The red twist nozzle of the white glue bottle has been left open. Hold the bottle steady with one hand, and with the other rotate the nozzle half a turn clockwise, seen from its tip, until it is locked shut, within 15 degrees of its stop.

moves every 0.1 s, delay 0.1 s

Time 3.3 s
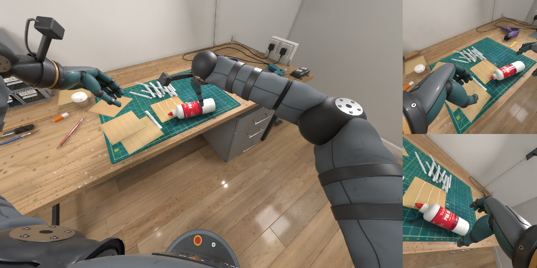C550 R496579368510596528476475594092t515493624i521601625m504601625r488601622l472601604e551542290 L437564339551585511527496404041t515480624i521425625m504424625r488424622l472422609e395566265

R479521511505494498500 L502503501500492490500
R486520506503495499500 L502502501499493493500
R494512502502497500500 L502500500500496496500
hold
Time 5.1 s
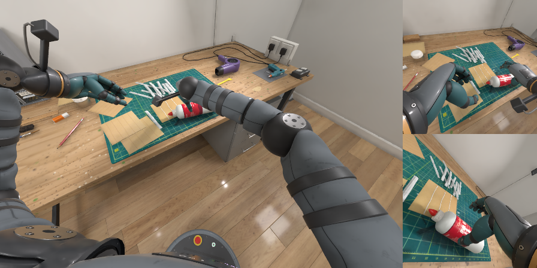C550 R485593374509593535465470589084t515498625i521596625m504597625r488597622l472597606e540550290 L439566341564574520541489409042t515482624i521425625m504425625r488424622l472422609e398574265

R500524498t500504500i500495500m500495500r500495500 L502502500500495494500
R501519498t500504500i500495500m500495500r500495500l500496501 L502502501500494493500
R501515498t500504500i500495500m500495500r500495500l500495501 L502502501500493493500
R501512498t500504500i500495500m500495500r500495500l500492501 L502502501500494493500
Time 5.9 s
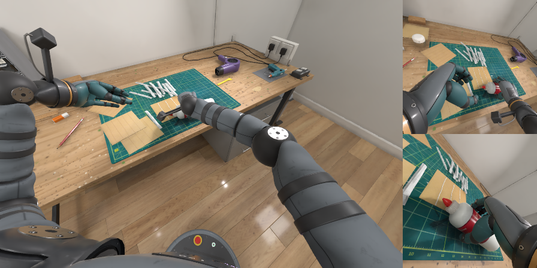C550 R485607374509593536465470589063t515507625i521585625m504585625r488585622l472582609e538558289 L440567343573560532553479418042t515482624i521425625m504425625r488424622l472422609e402582263

Rt500499500r500499500l500495500 L502501501499496495500
Rt500507500i499495500m500497500r500499500l500501500 L502501500500496495500
Rt501516499i500490500m500494500r500498500 L502502500501496496500
Rt501523497i500487499m500493499r500497500 L502502500500496496500
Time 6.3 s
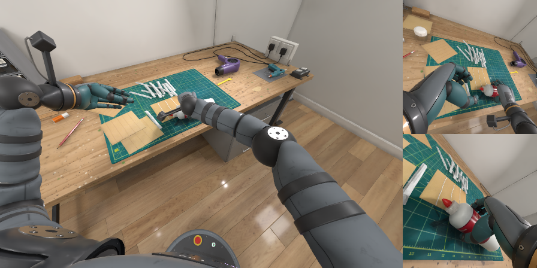C550 R485607374509593536465470589061t515509625i521584625m504585625r488583622l472578609e538558289 L441568344575554537557474422042t515482624i521425625m504425625r488424622l472422609e403585263

R501499498r500496500 L502501500499497497500
Rt501524496i500486498m500491498l500499500 L502501500500498498500
Rm500491499
hold
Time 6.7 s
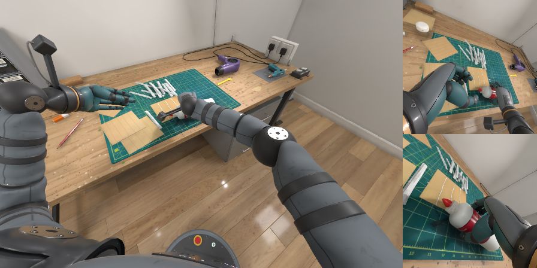C550 R485607374509593536465470589057t515511625i521582625m504583625r488583622l472580609e538558289 L441569345576550541560471425042t515482624i521425625m504425625r488424622l472422609e405587263

Ri499487499m500492499l500499500 L500499499500500500500
hold
R501498498 L502499499
R503493498499500504500 L509501503
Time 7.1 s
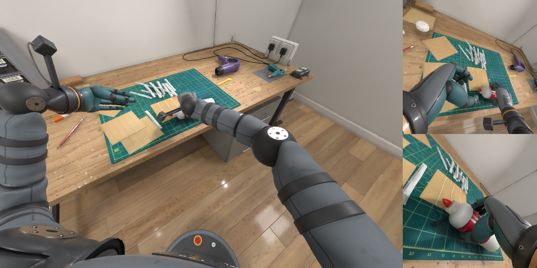C550 R485607374509593536465470589057t515511624i521582625m504583625r487582622l472579609e537558289 L441569345576550541560470425042t515482624i521425625m504425625r488424622l472422609e405587263

R506488498497499509500 L518503508
R509485497495497512500 L527505512
R511483496495496514500 L533507515
R513481496494495515500 L535508517
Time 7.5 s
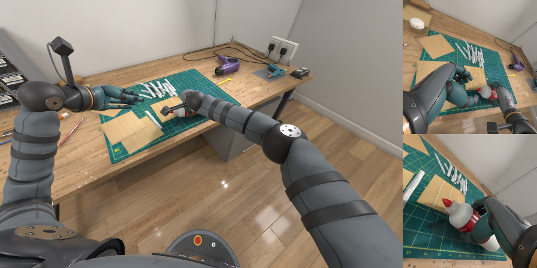C550 R486603374498595531466470589057t515510624i521582625m504583625r487582622l472578609e544556290 L449571349576550541559470425042t515482624i521425625m504425625r488424622l472422609e405586266

R514482497494494515500 L535509517
R513484498494494514500 L531508515
R511487499494495512500 L527508513
R510490499495496510500t500522497r500496499l501498500 L521508510
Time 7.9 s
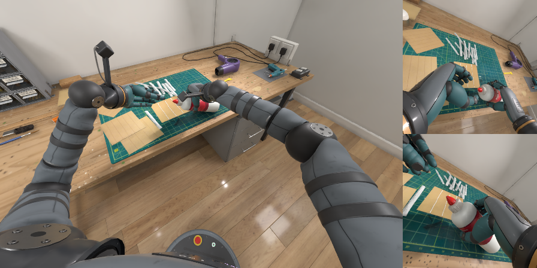C550 R490596373475594521465470589053t516512624i520580625m504581625r487582622l472579609e555556290 L463575357576550541559471425042t515482624i521425625m504425625r488424622l472422609e411586276

R508492498496497508500t499523496i500487498m500492499r500495499 L516507506
R505495498 L509503502
L503500500
hold
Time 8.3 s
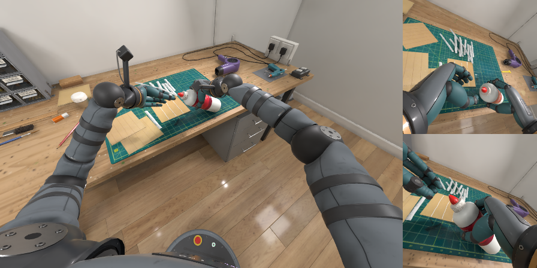C550 R493593373463592515464472589050t516514624i520578625m504579625r487581621l472578609e557557289 L470578361576550541560471425042t515482624i521425625m504425625r488424622l472422609e416588279

hold
hold
hold
L505498500499499501500t500496500i500505500m500505500r500505500l500504500
L510496502498498503500
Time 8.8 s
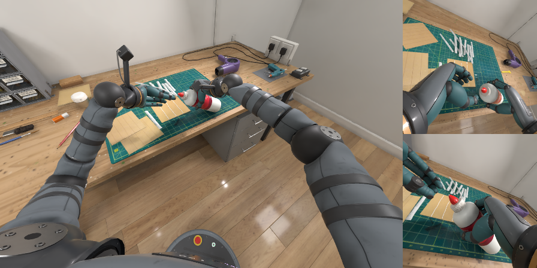C550 R493593373464592515464472589050t516514624i520578625m504579625r487581621l472578609e558557289 L470578361576550541560470425041t515482624i521425625m504425625r488424622l472423609e416588280

L514496503498498505500t500496500i500505500m500505500r500505500l500504500
L515497504497498506500t500496500i500505500m500505500r500505500l500504500
L514499504497498505500t500496500i500505500m500505500r500505500l500505500
L512500503498499504500t500496500i500506500m500505500r500505500l500505500
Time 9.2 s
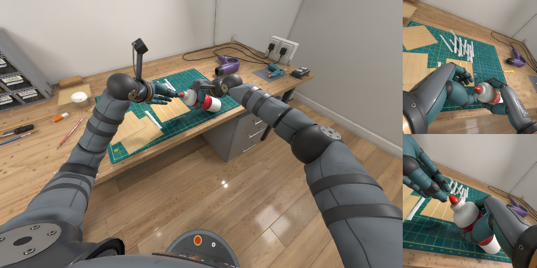C550 R493593373464592515465472589050t516514624i520578625m504579625r487581621l472578609e558557289 L476577363571558541564472429029t515476624i521433626m504432625r488431622l472428609e421586287

L509502503t500496500i500506500m500505500r500505500l500505500
L507503502t500496500i500506500m500505500r500505500l500506500
Rt498523496i500488499r501496500l500498500 Lt500496500i500506500m500505500r500505500l500506500
Lt499496500i500506500m500505500r500505500l500506500
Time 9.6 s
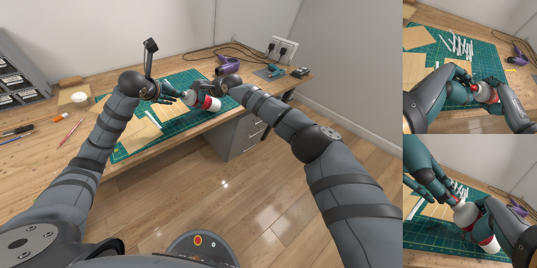C550 R493593373464592515465472589050t516514624i520578625m504579625r487581621l472578609e557557289 L479578364569560541565473429017t516472624i521440626m504439625r488438622l472436609e425585290

Lt499496500i500501500m500505500r500505500l500506500
Lt500495500m500505500r500505500l501506500
Lt500495500i500499499m500505500r500505500l501506500
Lt500499500m500505500r500505500l500505500
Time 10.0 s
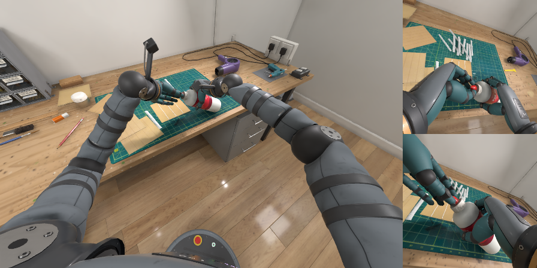C550 R493593373464592515465472589050t515513624i521578625m504579625r488581622l472578609e558557289 L479578365569560541565473429009t515467625i521441626m504445625r488444622l472443610e425585290

Lt500496499i500505499m500500499r500504500
Lt501491497i500508498m500501498
L501500499502501501500t501490497
L501499499509507505500t501490497i499508498m500502499r500502500l500501500
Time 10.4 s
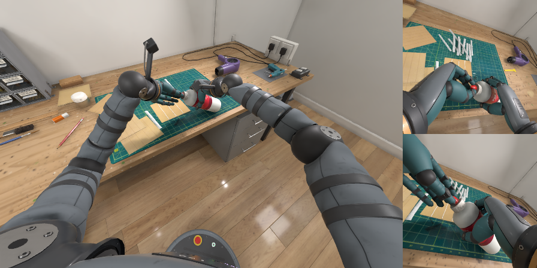C550 R493593373464592515465472589050t515513624i521578625m504579625r488581622l472578609e558557289 L479578364569560541565473429006t515465624i522442626m504446625r488449622l472447610e425585290

L501499499517515510500
L501500499527523516500
L501500499534529520500t501490497m500502500e465496470
L501500499536531521500t501488496i500509497
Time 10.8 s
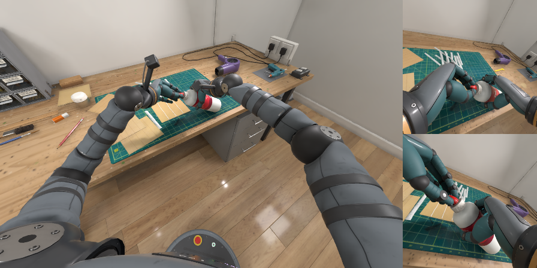C550 R493593373464592515465472589050t515513624i521578625m504579625r488581622l472578609e558557289 L479578365569560541544510411005t515465624i521443626m504447624r488451622l472448610e418587283

L502500499534530520500t501486495i499510496m500502499
L501500498524521514500
L500499499513510506500
L501499499507505503500t501489497i500509497
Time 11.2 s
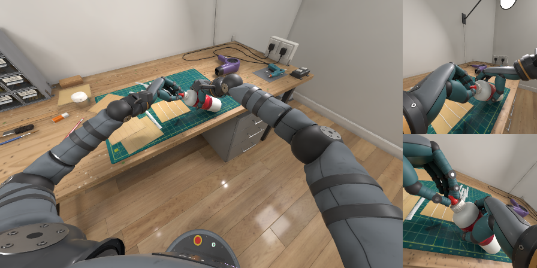C550 R493593373464592514465472589050t515513624i520578625m504579625r488581622l472578609e558557289 L479578365569560541503554416004t515464624i521443626m504447624r488451622l472448610e405579275

L501499499505505503500t501491498i500508498m500501500
L501499499505505503500
L501500499505504503500t501490497i499508497
L501500498505504503500
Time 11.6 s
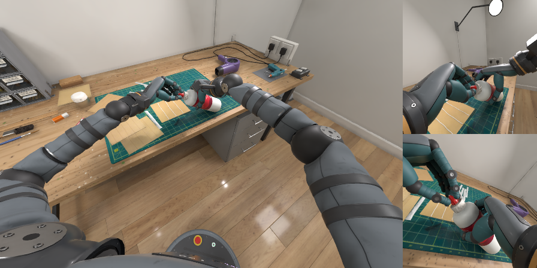C550 R493593373464592515465472589050t515513624i520578625m504579625r488581622l472578609e558557289 L479578365569560541494561421005t515465624i521443626m504447625r488451622l472448610e403575274

L502500498505505503500t501488496i499508497
L503500498505505503500t501489496
L502499498505504503500t501490497
L504499498505505503500t501489496i500509497
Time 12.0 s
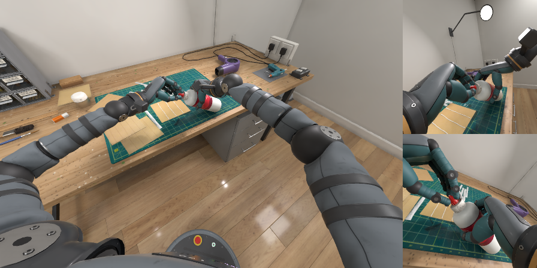C550 R493593373464592515465472589050t515513624i520578625m504579625r488581622l472578609e558557289 L479578365569560540486566426005t515464624i520443626m504447625r488451622l472448610e401569275

L503500499505504503500
L500500499505503502500
L501500499505504503500t501487496i499509497
L501499499507506504500t500486495i499510496
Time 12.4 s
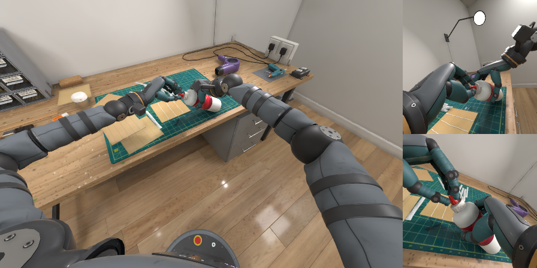C550 R493593373464592514465472589050t515513624i520578625m504579625r488581622l472578609e558557289 L479578365569560541479571432004t515465624i521443626m504448625r488451622l472448610e400560277

L501499498512510507500
L501499498517514510500m501502499l501501500
L502500498519516511500
L502500499521519513500
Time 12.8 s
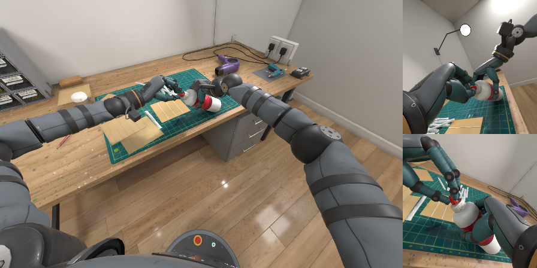C550 R493593373464592514465472589050t515513624i520578625m504579625r488581622l472578609e557557289 L479578365569559542460579453004t515464624i521443626m504448625r488451622l472449610e401553280

L502500499528525517500
L502500499534530521500
L502500498537532523500
L503500498537532523500
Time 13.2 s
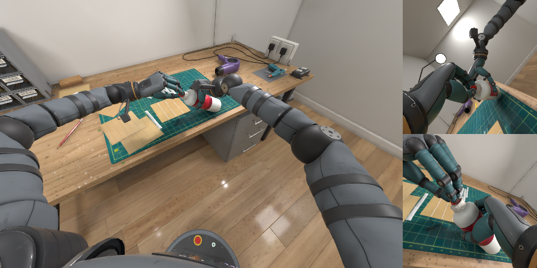C550 R493593373464592514465472589050t515513624i520578625m504579625r488581622l472578609e558557289 L479578365569559541432572511004t515464624i521443626m504447625r488451622l473449610e408551288

L503500499536532522500
L503500499535531521500
L502500498531527519500
L502500498526522516500
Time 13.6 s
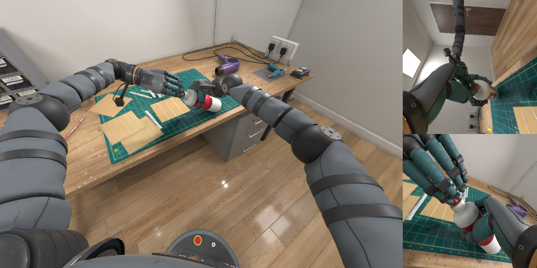C550 R493593373464592515465472589050t515513624i520578626m504579625r488581622l472578609e558557289 L479578365569559541435526572004t515464624i521443626m504447625r488451622l473449610e422547300

L502500498520517512500
L502500498513512509500t500488496i499512496
L502501498507506505500
Lt498493498i500511497m500500501
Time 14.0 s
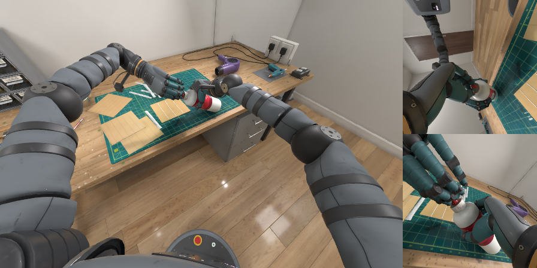C550 R493593373464592515465472589050t515513624i520578626m504579625r488581622l472578609e558557289 L479578365569560541453495588003t516463623i521442626m504448624r488451622l473449610e430543304

L502500498t497496499i500509497m500499501
hold
Lt498497499i499505498
L502500497t501499500i500501500m500499500
L500498496t501500500i500499500r500499500l500499500
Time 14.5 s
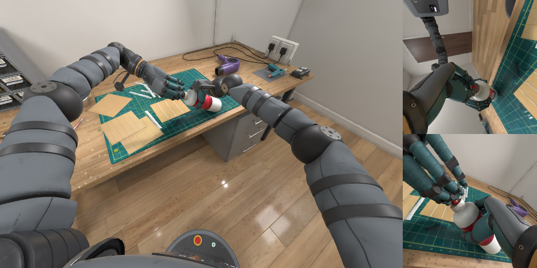C550 R493593373464592515465472589050t515513624i520578626m504579625r488581622l472578609e558557289 L479578365569560541453494588003t515464624i521442626m504449625r488451622l473449610e430543304

L495494494t501501500i500499500m500498500r500498500l500498500e499494499
L489490490499499499500t501502500i500498500m500498500r500497500l500497500e492492496
L481486486496496497500t500505500i500495500m500493500r500493500l500495500e482496491
R499500497501500499500 L476484484492493495500t499510500i500491499m500487500r500484500l500485500
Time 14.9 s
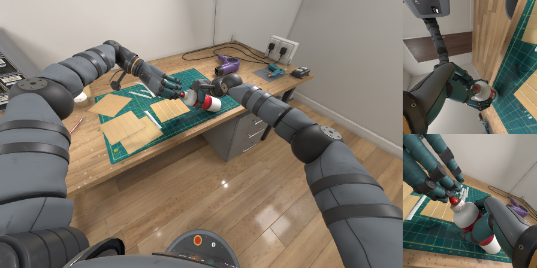C550 R493593373464592514465472589050t515513624i521578626m504579625r488581622l472578609e557557289 L476576363569560541452495588006t516465624i522441626m504447625r488449622l473447610e426540302

R496503497503502496500 L475485484489491494500t499515500i500488499m500486500r500480500l499481500
R492507497505503492500 L477487484488490493500t499517500i500485499m500484500r500481500l500480500
R490511497505504489500 L478490485488490493500t500518500i499484500m500483501r500482500l500481500
R488514497506505487500 L478491486488490493500t500518500i499483500m500481500r500483500l500481499
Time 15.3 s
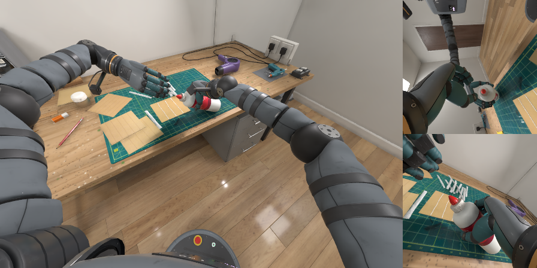C550 R491595373470594519465471589050t515513624i521578626m504579625r488581622l472578609e556556289 L465569357569560541441513580036t515480624i522427625m504430625r487428622l472427610e415540294

R489515498506506487500 L478492487487490493500t500511500i500489500m500486500r500488500
R490514499506506487500 L478493487487489493500t500504500
R492514500505505488500 L478495487488489493500
R493513500504504490500 L477495486489490493500
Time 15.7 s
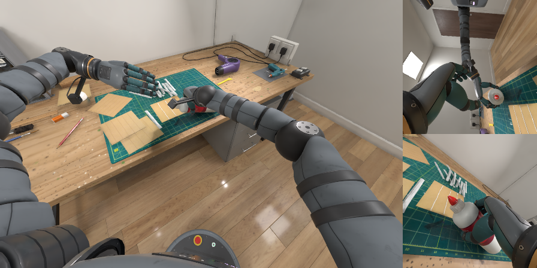C550 R487601373492595529466470589050t514513624i521578626m504579625r488581622l472578609e547555290 L455566352569560541432534565070t515496624i521411625m504411625r487411622l472409608e406541286

R495510499504503491500 L477495487489491494500
R497508498503501493500 L478496487490492494500
R499506497502500495500e488509498 L479497488492493495500
R500504497501500497500e492509498 L483497489494495497500
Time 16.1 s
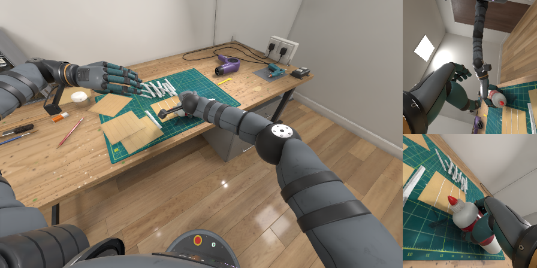C550 R485606374507594535466470589050t514513624i521578626m504579625r488581622l472578609e539557289 L444564346569560541428551547070t515496624i521411625m504410625r487410622l472409608e399544277

R500501497501500499500 L492498493497498498500
R501499498
Rt501524496i500489498m501493498r499496499l500497500 L501500499
L501500499500500501500
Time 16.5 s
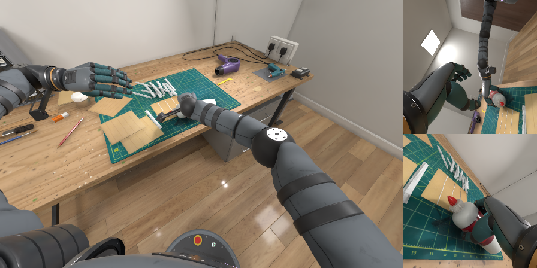C550 R485608374510593536465469588050t514513624i521578626m504579625r488581622l472579609e537559289 L439564344569559541428556541070t515496624i521411625m504410625r487410622l472409608e397545274

L501499498
hold
Rt500516498i500493499m500496499r500498500
R502499498t500504500i500498500m500499500r500499500l500499500
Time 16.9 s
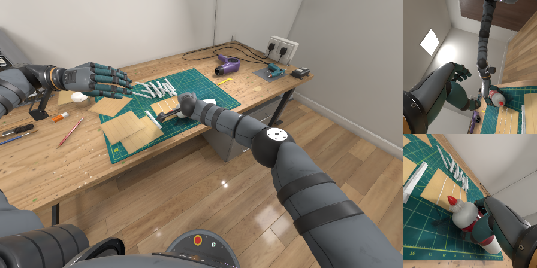C550 R485608374510593536465469588050t515513624i521578625m504579625r487580621l472578609e537558289 L439564344569560541428556541070t515496624i521411625m504410625r487410622l472409608e397545274

Rt500499500i500501500m500501500r500501500l500501500
Rt500499500i500501500m500501500r500502500l500502500
R501497498t500499500i500502500m500502500r500503500l500503500
R501489498t500499500i500503500m500503500r500503500l500503500
R502478498t499496500i500508500m500507500r500506500l500509500
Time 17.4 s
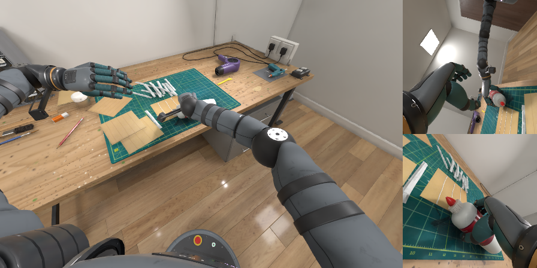C550 R485608374510593536465470589056t515509624i521580625m504581625r487582621l472580609e538558289 L439564344569560541428556541070t515496624i521411625m504410625r487410622l472409608e397545273

R502466498t500491500i500514500m500513500r500511500l501511499
R504458498t500486500i500518499m500515500r501515500l501511497
R507456499t500490500i500512500m500511500r501510500l501508497
R509458501i500504500m500505500r500505500l500505498
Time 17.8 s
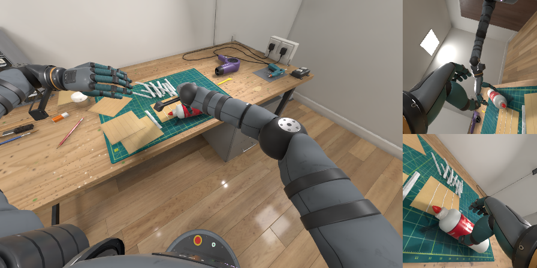C550 R485594375510593536465469588082t515498625i521596625m504595625r487595621l473592608e540551290 L439564344569560541428556541070t515496624i521411625m504410625r487410622l472409608e397545274

R510465501
R509473501r500501500l499502500
R505486500
Rl500502499
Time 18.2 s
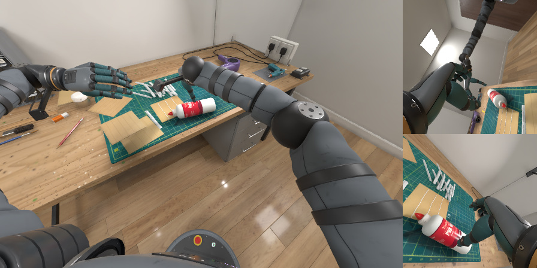C550 R489578376510593536465469588091t515494624i521600626m504599625r487600621l473598606e543543290 L439564344569560541428556541070t515496624i521411625m504410625r487410622l472409608e397545274

R501500498
hold
hold
hold
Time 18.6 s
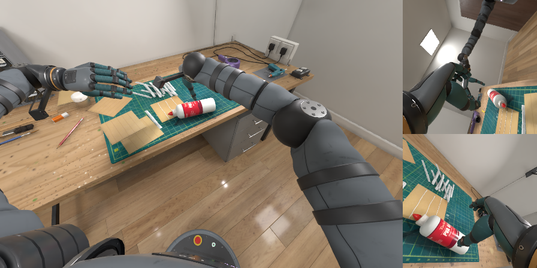C550 R489578376510593536465469589091t515494624i521600626m504599625r487600621l473599605e543542290 L439564344569560541428556541070t515496624i521411625m504410625r487410622l472409608e397545274

hold
hold
hold
hold
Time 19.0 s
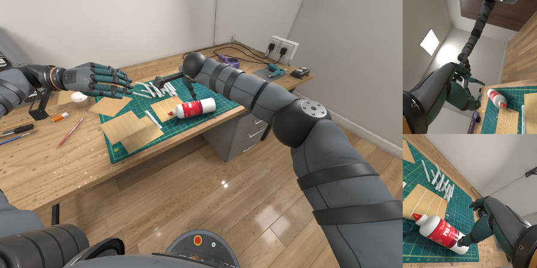C550 R489578376510593536465469589091t515494624i521600626m504599625r487600621l473599605e543542290 L439564344569560541428556541070t515496624i521411625m504410625r487410622l472409608e397545274

done
